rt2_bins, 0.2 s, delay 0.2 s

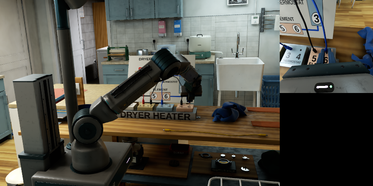R 400 626 102, -12 70 -70, 98 17 0, 11. Base. Camera 518 -966 556, -24 94 -25, 97 23 -5

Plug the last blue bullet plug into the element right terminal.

0 129 128 125 128 128 128 250 128 128 128
